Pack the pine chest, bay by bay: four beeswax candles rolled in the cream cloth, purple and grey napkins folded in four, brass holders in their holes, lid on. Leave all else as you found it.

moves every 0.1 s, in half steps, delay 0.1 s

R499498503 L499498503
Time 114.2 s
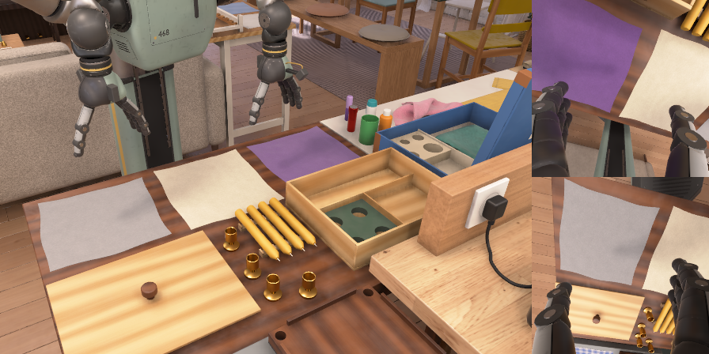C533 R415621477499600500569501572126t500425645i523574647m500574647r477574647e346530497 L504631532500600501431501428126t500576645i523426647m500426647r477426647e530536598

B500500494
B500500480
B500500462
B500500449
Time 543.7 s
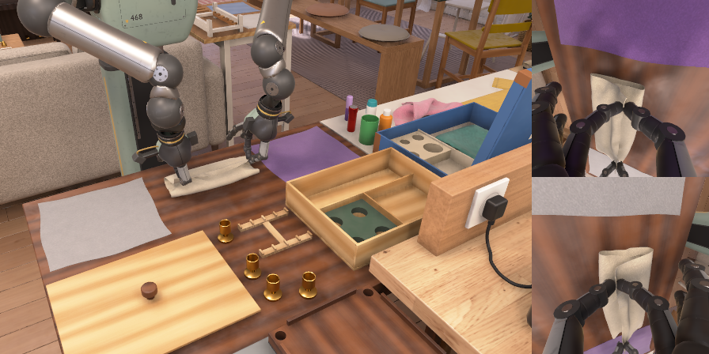C533 R445661499500594535452469582000t500485644i523580644m500501646r477581644e383562506 L489661525470594517548530418000t500513644i523419643m500496647r477420644e509560584

hold
hold
R499498503
hold
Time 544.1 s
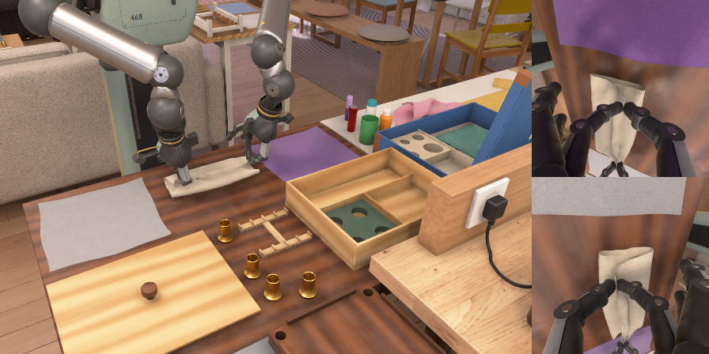C533 R445661499500594535452469582000t500485644i523580644m500501646r477581644e384562506 L489661525470594517548531418000t500513644i523419643m500496647r477420644e508561583

hold
R497498504
hold
hold
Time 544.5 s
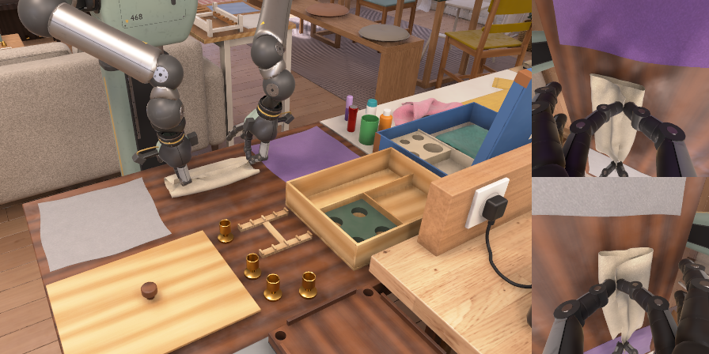C533 R445661499500594535452469582000t500485644i523580644m500501646r477581644e383562506 L489661525470594517548531418000t500513644i523419643m500496647r477420644e508561583

hold
hold
hold
hold
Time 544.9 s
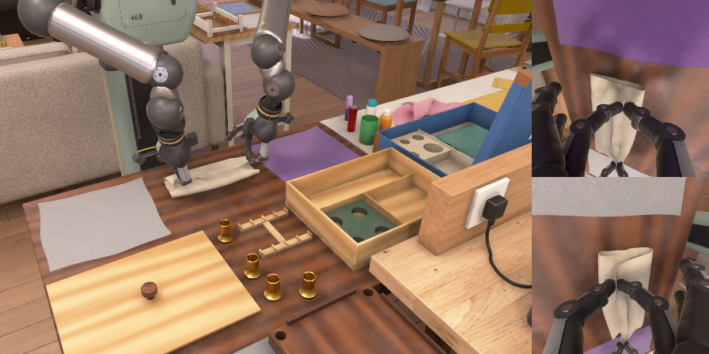C533 R445661499500594535452469582000t500485644i523580644m500501646r477581644e383562506 L489661525470594517548531418000t500513644i523419643m500496647r477420644e508561583

R498498501 L501498502
R500498500
R503500496 L502500499
R504500495 L504500495
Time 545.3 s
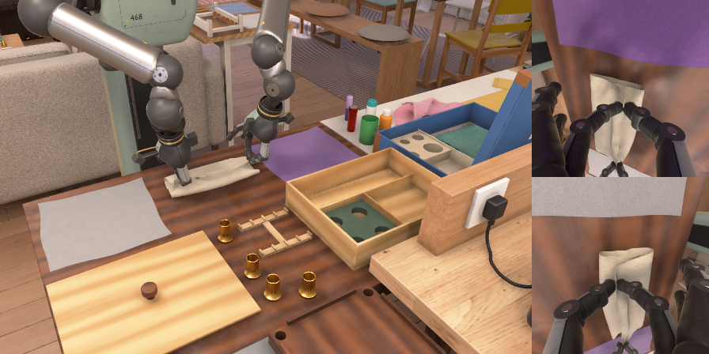C533 R445661499500594535452469582000t500485644i523580644m500501646r477581644e383562506 L489661525470594517548531418000t500513644i523419643m500496647r477420644e508561583

R504500495 L505500493
R504498494 L504500494
R503498492 L504500494
R504500491497500499500 L505498493497500499500
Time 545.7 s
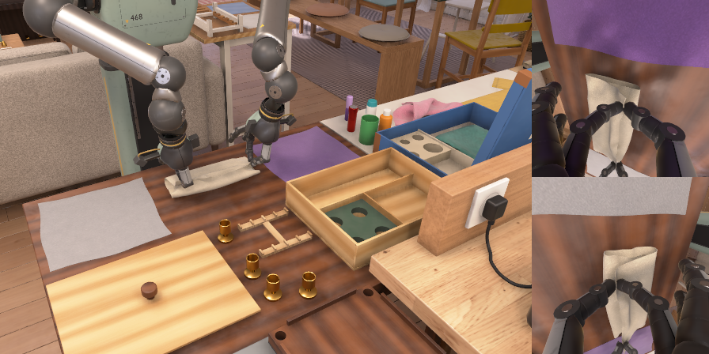C533 R446662497500594535452469582000t500485644i523580644m500501646r477581644e386563506 L490662522470594517548531418000t500513644i523419643m500496647r477420644e506562582

R505500493 L505498493
R505498493 L505498493
R505498493 L504500494
R505500493 L504500494499500498500
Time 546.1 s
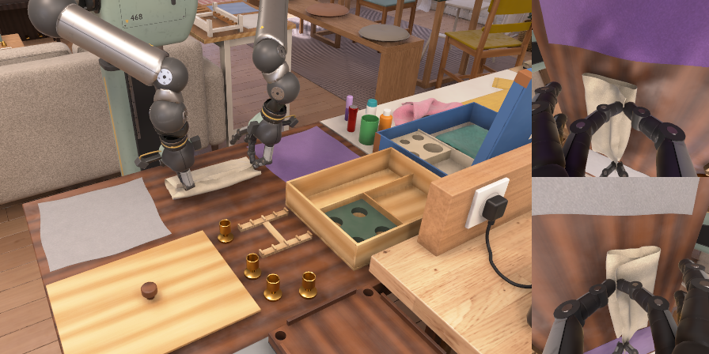C533 R448662495500594534452470583000t500485644i523580644m500501646r477581644e388563507 L491662520470594516548530417000t500513644i523419643m500496647r477420644e504562580

R505500493497500499500 L505498493
R504498494 L505498493
R504498494 L504498495497500499500
R505498493 L504498495
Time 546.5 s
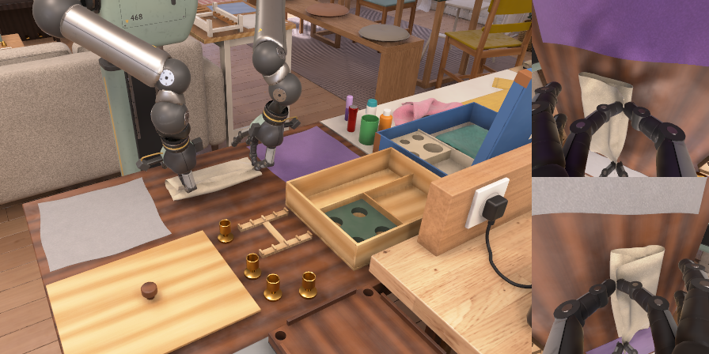C533 R449662492501594533452471583000t500485644i523580644m500501646r477581644e390563508 L493662518471594516548529417000t500513644i523419643m500496647r477420644e501563578

R505500493 L506498495
R505500493497500499500 L505500493
R504498494 L504500494
R503498496 L503498496
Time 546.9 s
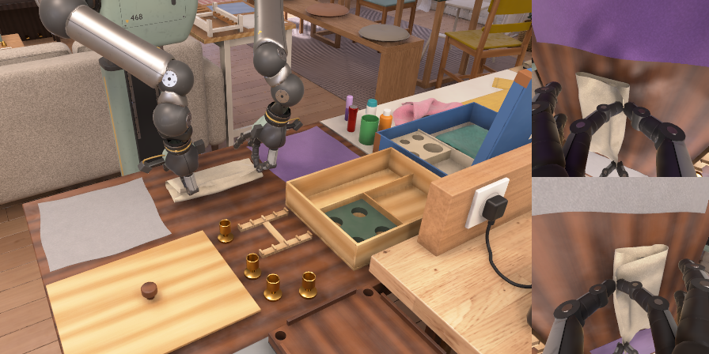C533 R450662490501595533452472583000t500485644i523580644m500501646r477581644e392564509 L494662516471594515548528417000t500513644i523419643m500496647r477420644e499564577

R501498497 L502498499
L501500502
R499498503
hold
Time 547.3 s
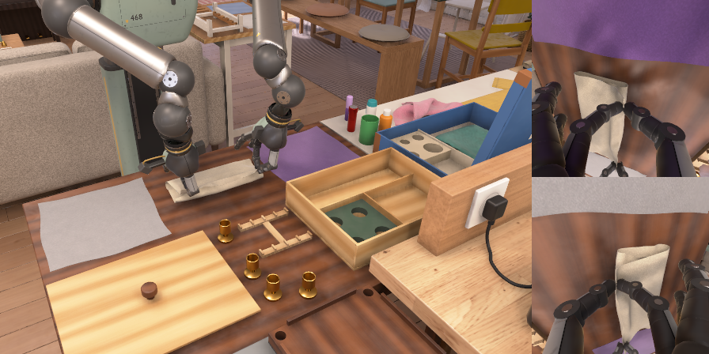C533 R451662489501595532452472583000t500485644i523580644m500501646r477581644e394564509 L495662515471594515548528417000t500513644i523419643m500496647r477420644e498565576

hold
hold
hold
hold
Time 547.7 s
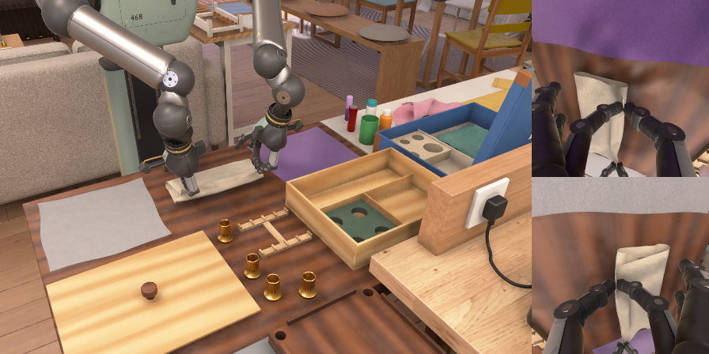C533 R451662489501595532452472583000t500485644i523580644m500501646r477581644e394564509 L495662515471594515548528417000t500513644i523419643m500496647r477420644e498565576

L499498507
hold
hold
hold
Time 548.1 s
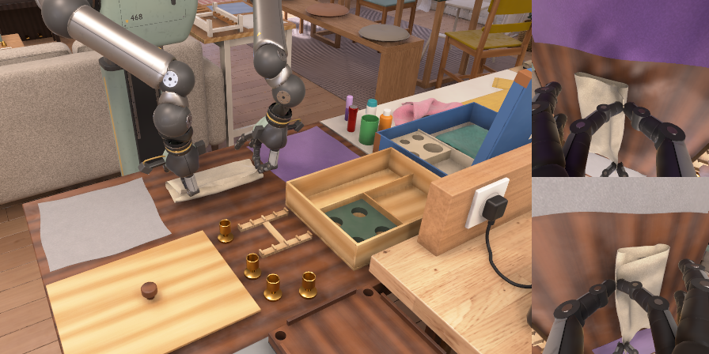C533 R451662489501595532452472583000t500485644i523580644m500501646r477581644e394564509 L495662515471594515548528417000t500513644i523419643m500496647r477420644e498565577

R500500500t500504499i500502499m500494497r500502499 L500498500t500497499i500498499m500507497r500498499
R502500499t500498499i500511494m500505499r500510494 L502500499t500503500i500490495m500496499r500491495
R504500498t500492500i500514492m500517500r500516490 L502502499t500510500i500486492m500485500r500482489
R503500496t500490501i500519488m500521501r500516489 L502500499497500499500t500512500i500483489m500481500
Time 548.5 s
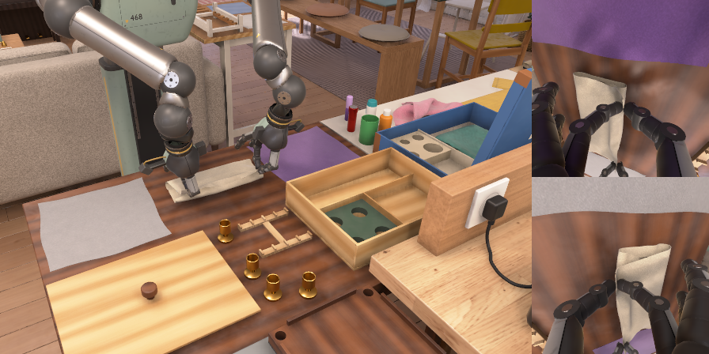C533 R451662489501595532452472583000t500485644i523586641m500503646r477586641e394564510 L495662514471594515548528417001t500514644i523414641m500495646r477415641e497566576

R503500496t500491501i500514489m500518501r500512491 L503500496i500487491r500488492
R503500496r500508493 L503500496500500500500i500491493r500492494
R504500494m500504500r500505496 L503500496
R503500492 L504500495
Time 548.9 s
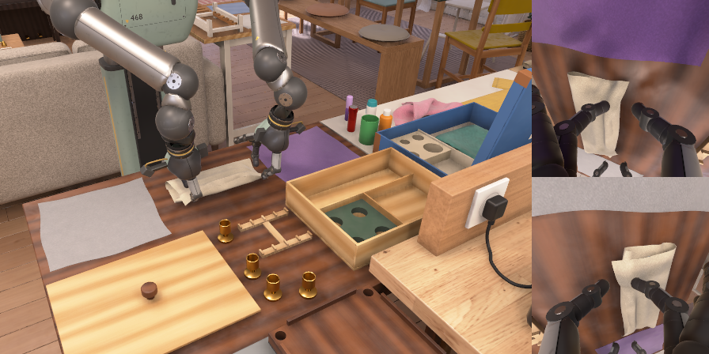C533 R452663487501595532452472583028t500476645i523601631m500522647r477599631e397565511 L496663513471595515548528417028t500524644i523400631m500478647r477400632e495567575

R505498493499500498500i500501500 L506500495497500499500
R505496493496500497500 L504496494496500497500
R504492494495500498500 L506492495496500497500
R502488495495500498500 L504488495496500497500
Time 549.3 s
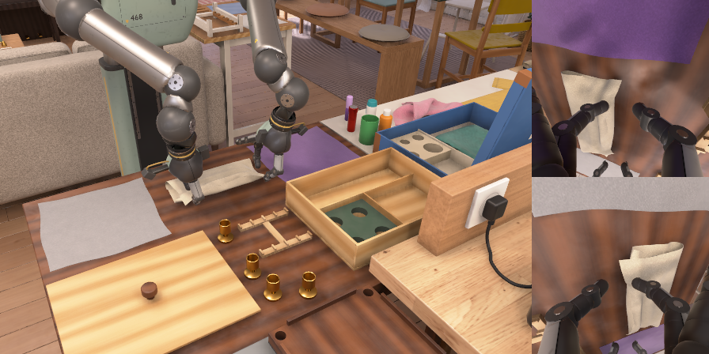C533 R454663485502595531452474583030t500475645i523603629m500523647r477602629e399566512 L497663510472595514548526416030t500525644i523398630m500477647r477397629e493568574

R500488500496500497500 L502488499495500498500
R497490504496500497500 L498490505495500498500
R496484506494500496500 L498486510494498496500
R497474508491500496500 L496476511490500494500
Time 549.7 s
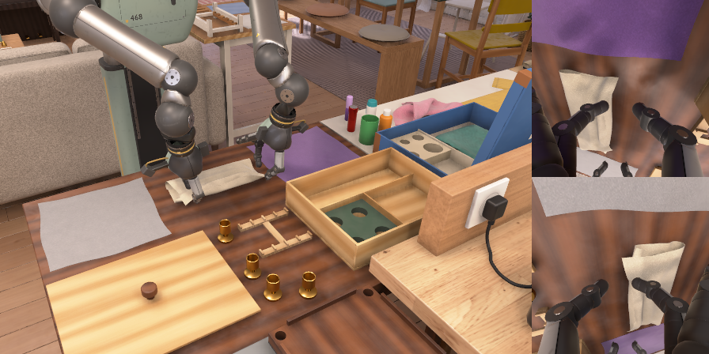C533 R454661484504596529451477584030t500475645i523603629m500523647r477602629e397564511 L498661509473596511548523416030t500525644i523398629m500477647r477397629e495566575

R496468511487500493500 L496468511489500492500
R496468511487500493500 L496466511487500493500
R495470507489500492500 L496468509488500495500
R496472506490500494500 L496470506491500496500
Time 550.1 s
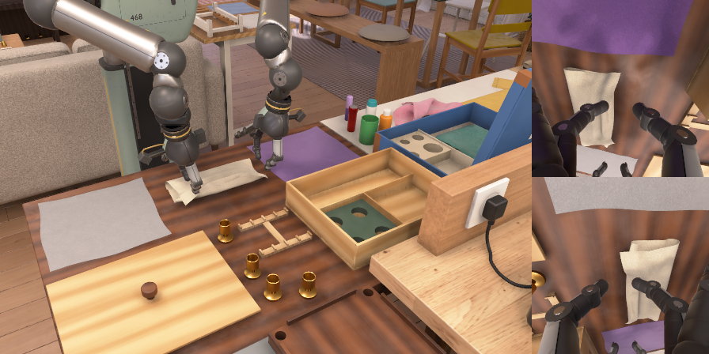C533 R453655485509598520450487586030t500475645i523603629m500523647r477602629e387559507 L497654511479598502550512414030t500525644i523398629m500477647r477398629e505558581

R498480505494500496500 L496480505494500496500
R500486504496500497500 L498488505495500498500
hold
hold
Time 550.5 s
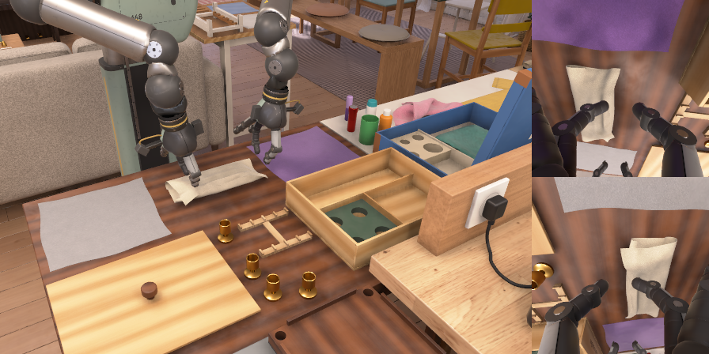C533 R453651485511598515450493586030t500475645i523603629m500523647r477602629e381556506 L497651511481598497550507414030t500525644i523398629m500477647r477398629e510554586

hold
hold
Rt500497500m500504500 L498498505
Rt500493500m500507500 L499496512
R498498505t500490500m500510500 L499494525499502498500
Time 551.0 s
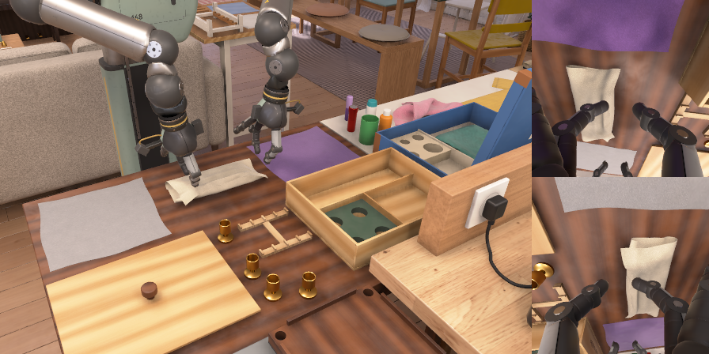C533 R453651485511598515450493586031t500475645i523603629m500523647r477602629e381556506 L497651511481598497550507414030t500525644i523398629m500477647r477398629e511554586

R500498509498500501500t500488500m500511500 L498492539498504496500
R505500515496500502500t500488500m500512500 L498490557498506496500
R510502524496500502500t500487500m500512500 L496490572500508496500
R513504534496500505500t500487500m500512500 L497488578500510496500
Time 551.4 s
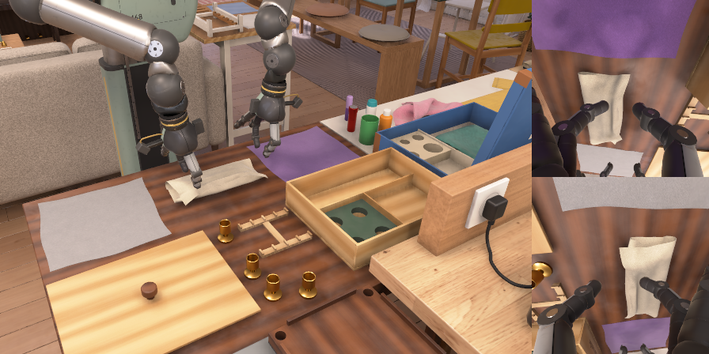C533 R453651486511598514450493586050t500465645i523603629m500533647r477602629e381555506 L497650517483598497548505413030t500525644i523398629m500477647r477398629e517551593

R515504539494500505500t500490500m500509500 L495486583500510496500
R517506543492500506500 L497486582498508496500
R519506546492500506500 L497488582500510496500
R519506546492500506500 L496488585500510496500
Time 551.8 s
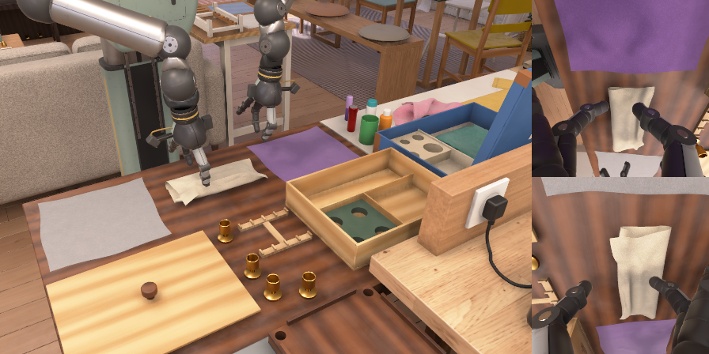C533 R457652493508599510450495587076t500453645i523603629m500546647r477602629e384555507 L496647534486599497542503409030t500525644i523398629m500477647r477398629e526547605

R518506545491500505500m500501500 L495488583500510496500
R515506544493500504500 L495486579500508496500
R516506541494500505500 L494488572501508497500
R513504534494500505500 L497490560501506497500
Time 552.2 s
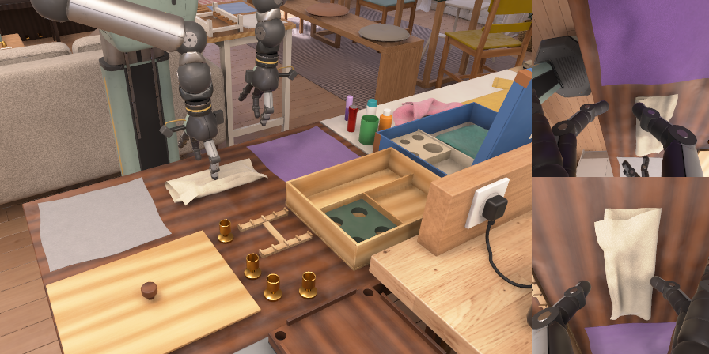C533 R461654504503600504450498587079t500451645i523603629m500548647r477602629e390555509 L495645554490599497535501406030t500525644i523398629m500477647r477398629e533544618

R511502526 L498492546501506497500
R505502515498500501500 L497494526
R499500507 L496498513
hold
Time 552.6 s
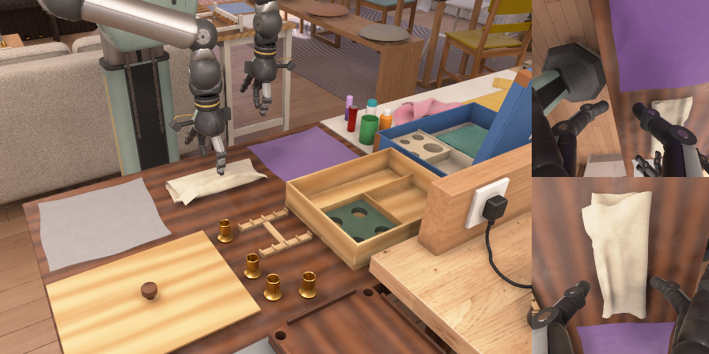C533 R464655509500600500450500587079t500451645i523603629m500548647r477602629e395556511 L495643564492600497531500405030t500525644i523398629m500477647r477398629e536543625

R498498501
L498498501
hold
hold
hold
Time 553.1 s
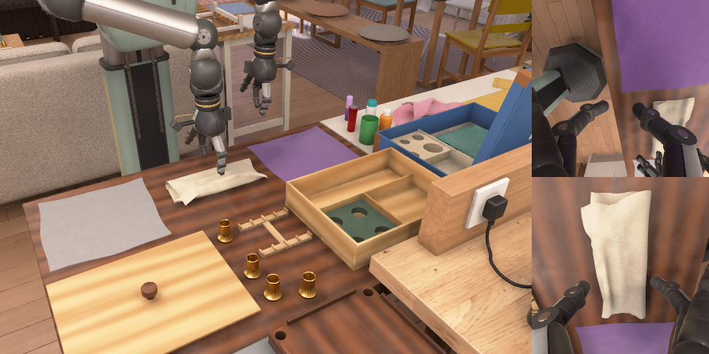C533 R464655509500600500450500587079t500451645i523603629m500548647r477602629e395556511 L495643565491600497531500405030t500525644i523398629m500477647r477398629e536544626

L497498499
R496498500 L496498497
hold
hold
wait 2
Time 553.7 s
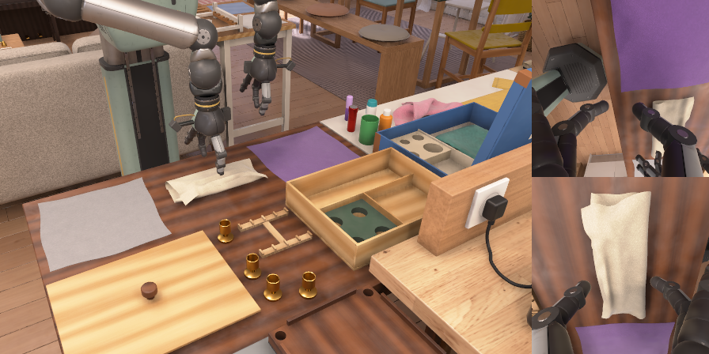C533 R464655509500600500450500587079t500451645i523603629m500548647r477602629e395556511 L495643564491600498531500405030t500525644i523398629m500477647r477398629e536543625

Rt500495501i500496503m500504501r500496503
Rt500491502i500487510m500513502r500487510
Rt500478501i500482513m500519501r500478515
Rt500479499i500476513m500518499r500476514
Rt500485499
Rt500492499i500488505m500509499
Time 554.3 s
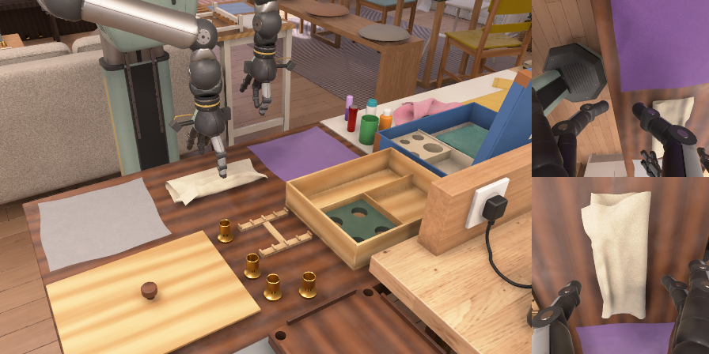C533 R464655509500600500450500587114t500434647i523586642m500565648r477584642e395556511 L495643564491600498531500405030t500525644i523398629m500477647r477398629e536543625

Rt500494499m500506499r500496502
Rt500496499
Rt500498499
R496500500
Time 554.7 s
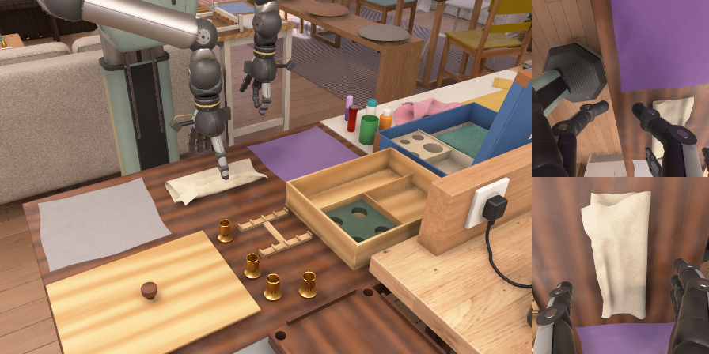C533 R464655509500600500450500587126t500425645i523574646m500574647r477574647e395556511 L495643564491600498531500405030t500525644i523398629m500477647r477398629e536543625

R492500502 B501501501
R488498504e498492501 B503502502
R486498503e496490500 B504502503
R484498504e491502496 B505503503
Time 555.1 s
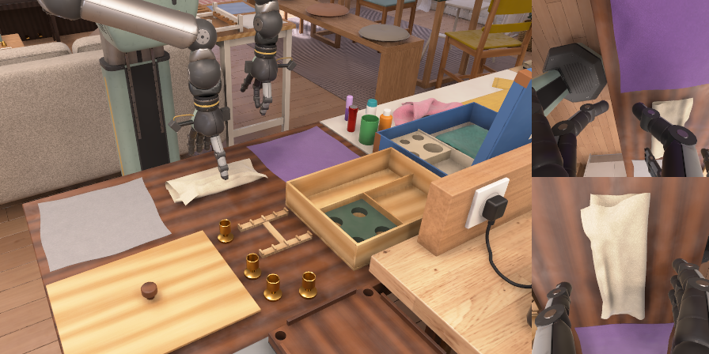C533 R464655509500600500450500587126t500425645i523574646m500574647r477574647e395555511 L496643564492600497531500405030t500525644i523398629m500477647r477398629e536544625

R479500504500502500500e488502495 B506503504
R477498503e486500494 B507504505
R471498506500502500500 B508504506
R470498506500504500500 B509505506
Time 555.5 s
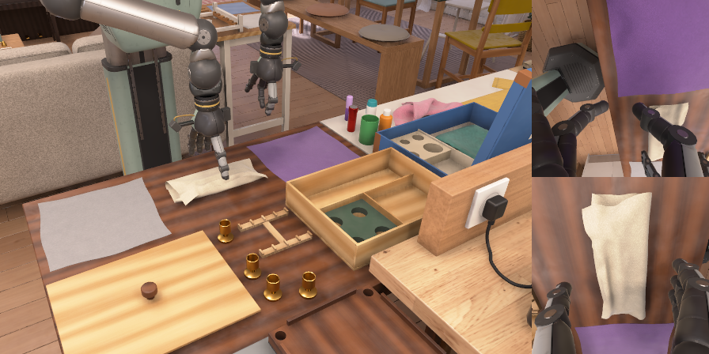C533 R464655509500600500450500586126t500425645i523574646m500574647r477574647e396554508 L499643564492600497533500405030t500525644i523398629m500477647r477398629e539543626

R467500506 B509505507
R464498505500502500500 B510506507
R463498507500502500500 B511507507
R461498507500504500500 B512507508
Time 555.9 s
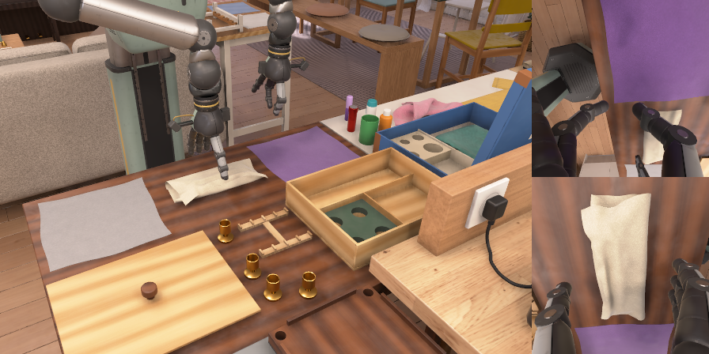C533 R463655509500600500450500586126t500425645i523574646m500574647r477574647e396554503 L504643564492600497534500406030t500525644i523398629m500477647r477398629e543543626

R459498507 B512507509
R457498508501504502500 B512507509
R453498508 B513508509
R454498507500504500500 B514508510
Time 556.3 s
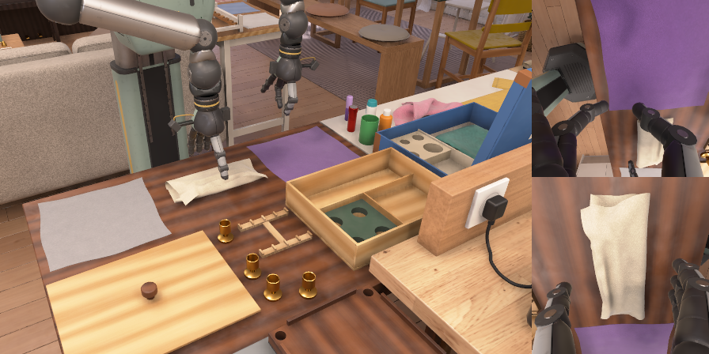C533 R463655509500600500450500587126t500425645i523574646m500574647r477574647e397554498 L513643564492600497537500407030t500525644i523398629m500477647r477398629e549543627

R453498508500504500500 B514508510
R452500507500504500500 B515508510
R452500507500504500500 B515508510
R451498509500504500500 B514508510
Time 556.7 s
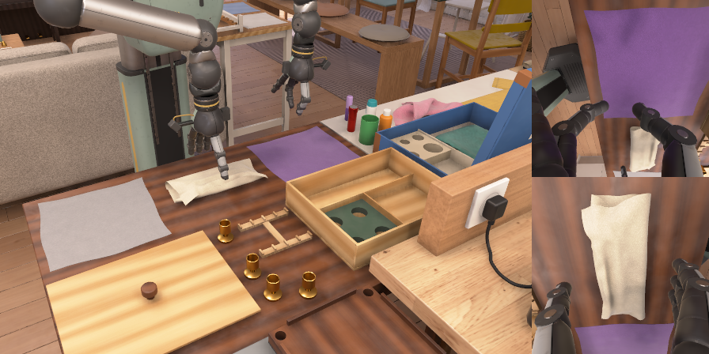C533 R464655509500600500450500586126t500425645i523574646m500574647r477574647e398554493 L521643564492600497540500408030t500525644i523398629m500477647r477398629e556543629

R451498509500504500500 B514509510
R451498509501504502500 B514509510
R453498508501504502500e462498497 B515508511
R454498507500504500500e462494499 B514508510
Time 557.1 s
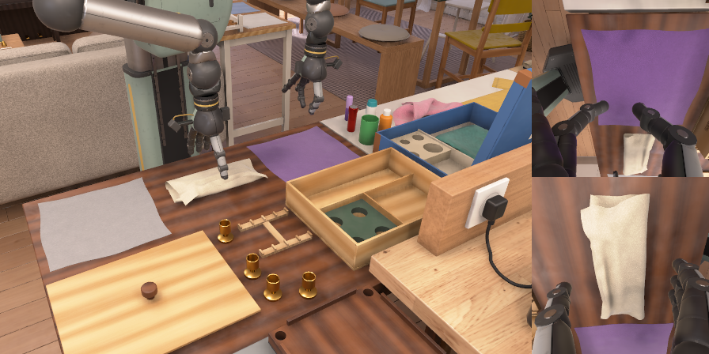C533 R463655509500600500450500586126t500425645i523574646m500574647r477574647e400554488 L529643565492600496542500409030t500525644i523398629m500477647r477398629e563543630

R454500506500504500500 B514508510
R453500508500504500500 B514508509
R457498508500504500500 B513507509
R459498507 B512507509
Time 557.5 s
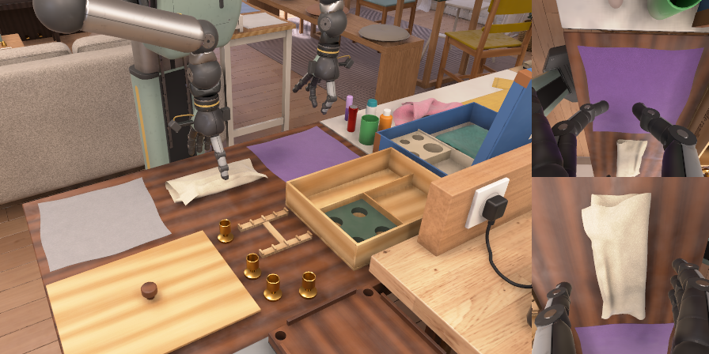C533 R464655509500600500450500586126t500425645i523574646m500574647r477574647e402554484 L539643565492600496545500411030t500525644i523398629m500477647r477398629e569544632

R459498507500502500500 B512507509
R462498508500504500500 B511507508
R465498506501504502500 B510506507
R469498505 B510505507
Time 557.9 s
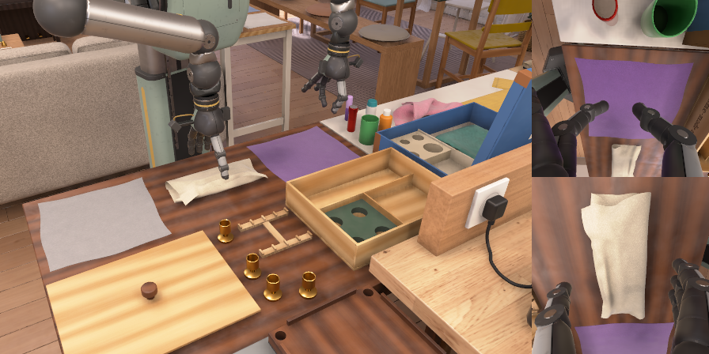C533 R464655510500600500450500586126t500425645i523574646m500574647r477574647e403555481 L546643567492600496548500412030t500525644i523398629m500477647r477398629e575544634

R469498505500502500500 B510505506
R473500505 B508505506
R476500506500502500500 B507504505
R479498506500502500500 B506504504
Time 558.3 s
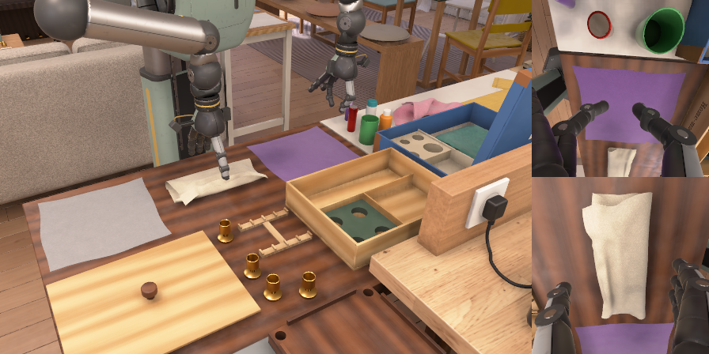C533 R464655509500600500449500586126t500425645i523574646m500574647r477574647e403556480 L551643567492600496549500413030t500525644i523398629m500477647r477398629e579544635

R481498503500502500500 B506503504
R486498503 B504502503
R488498504 B503502502
R490500503 B502502501
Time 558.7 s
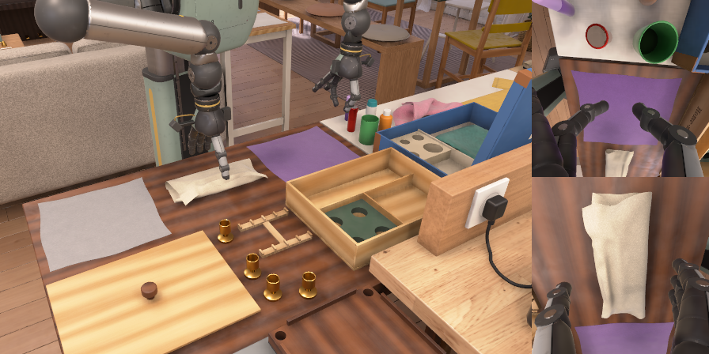C533 R464655509500600500449500586126t500425645i523574646m500574647r477574647e404557479 L554643568492600496550500414030t500525644i523398629m500477647r477398629e581544636

hold
hold
hold
R498500501t500502500i500498500m500498500r500498500
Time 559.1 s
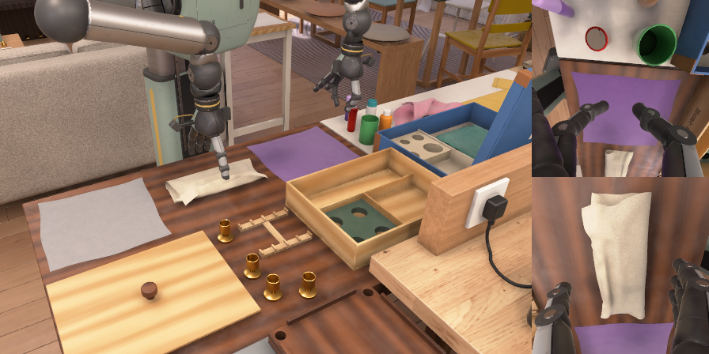C533 R464655509500600500449500586126t500425645i523574646m500574647r477574647e404557479 L554643568492600496550500414030t500525644i523398629m500477647r477398629e582544636

R499502503t500505500i500494500m500494500r500494500
R499506503t500508500i500491500m500491500r500491500
R499512503t500509500i500496500
R499518503500502500500t500503501m500499500r500500501
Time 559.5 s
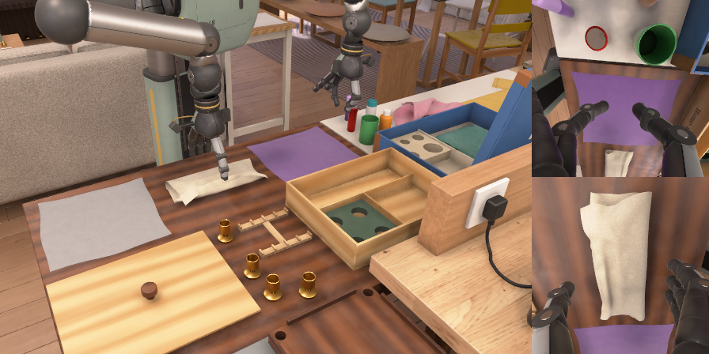C533 R464657509500600500449500586118t500431645i523566647m500567647r477566647e404558479 L554643568492600496550500414030t500525644i523398629m500477647r477398629e582544636

R497524504t500498500i500499500m500500499r500501500
R499528503t500500499i500495500m500497500r500497500
R499528503t500503499r500497499
R499524503t500504499m500497500r500497499
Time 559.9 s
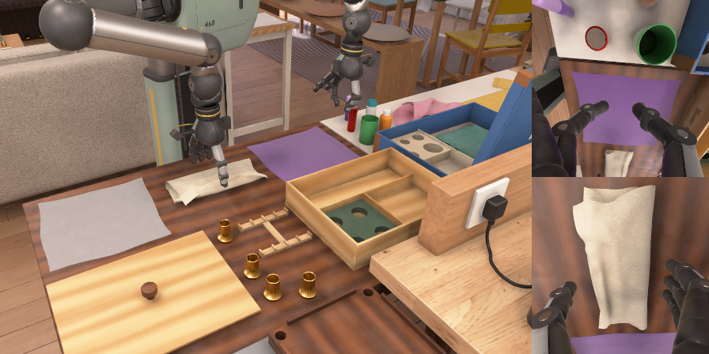C533 R464662510500600501450499586116t500431646i523565647m500565646r477566647e405561478 L554643568492600496550500414030t500525644i523398629m500477647r477398629e582544636

R496520502t500501500i500500499r500501500
R498516501t500504501i500498500m500497500r500499500
R499514503t500501500i500501500m500499500
R499510503t500502500i500499500m500499500
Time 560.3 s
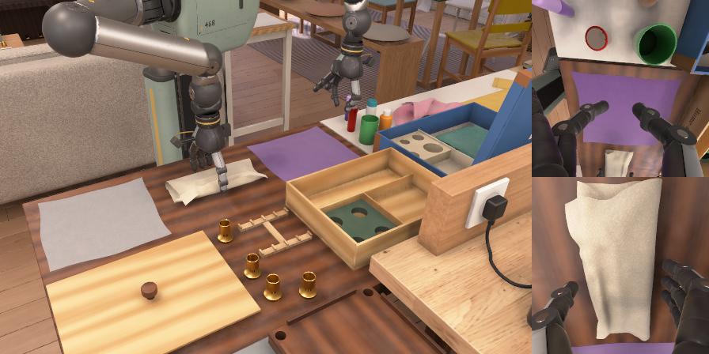C533 R463667510500600501450499586108t500435645i523561646m500561647r477564647e406564478 L554643568492600496550500414030t500525644i523398629m500477647r477398629e582544636

R501508502i500501500m500501500
R501506502
R498504501
hold
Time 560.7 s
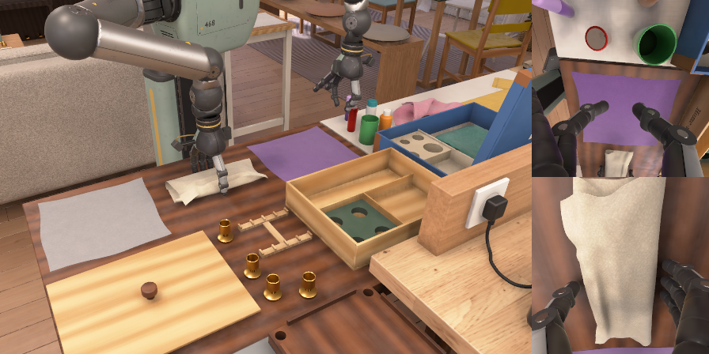C533 R464669510500600500450499586107t500437645i523562647m500562647r477562647e407565478 L554643568492600496550500414030t500525644i523398629m500477647r477398629e582544636

R499500503
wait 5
R501498502
hold
hold
hold
Rt500503500i500497500m500496500r500497500
Rt500506500i500493500m500493500r500494500
Rt500509500i500490500m500490500r500491500
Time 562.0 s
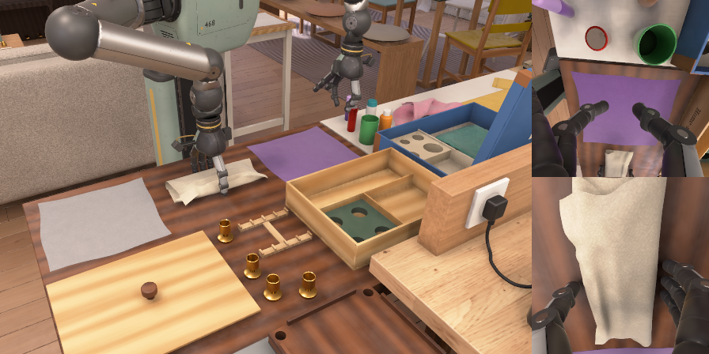C533 R464669510500600500450499586106t500437645i523562647m500561647r477562647e407565478 L554643568492600496550500414030t500525644i523398629m500477647r477398629e582544636

Rt500510500i500489500m500489500r500489500
Ri500488500m500488500r500489500
Rt500506500i500488500m500488500r500489500
Rt500506500i500488500m500488500r500489500
